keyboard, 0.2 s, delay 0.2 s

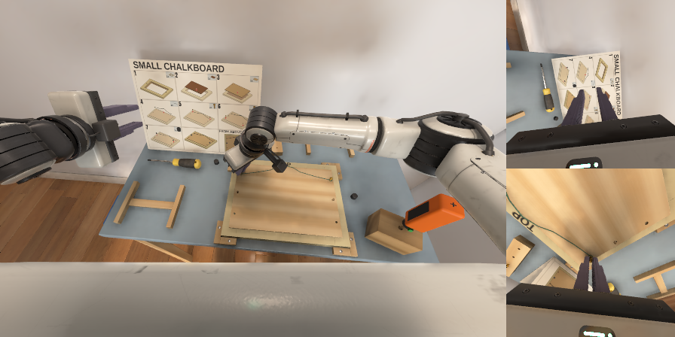R -43 518 333, -24 95 20, -76 -5 -64, 8. L -295 318 362, 1 52 85, 1 -85 52, 30. Base. Head 0 57. Camera 570, 0 84 55, 100 0 0

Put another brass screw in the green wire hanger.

R> a1 f1 x8
